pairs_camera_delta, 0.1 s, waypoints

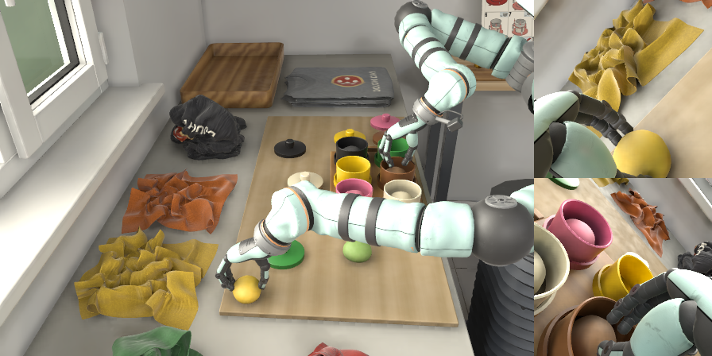R 295 -38 1162, 5 84 53, -99 -2 12, 16, tips 13 25 104, 20 53 105, 5 54 105. L -37 189 924, 5 85 53, 99 2 -12, 41, tips 13 -13 104, 20 -67 105, 5 -66 105. Base. Camera 690, -5 -85 -53

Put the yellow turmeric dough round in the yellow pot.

R: position x=+0 y=+11 z=+8 rotation rx=-0.4 ry=-0.6 rz=-0.6 grip=-6 thumb thumb_x=+0 thumb_y=+6 thumb_z=-1 index index_x=+0 index_y=-4 index_z=-1 middle middle_x=+0 middle_y=-3 middle_z=-1 | L: position x=+0 y=+0 z=+0 rotation rx=+0.4 ry=-0.2 rz=+0.2 grip=-14 thumb thumb_x=+0 thumb_y=-7 thumb_z=-1 index index_x=-1 index_y=+2 index_z=+0 middle middle_x=+0 middle_y=+4 middle_z=-1 | base forward=+0 left=+0 turn_left=+0.0
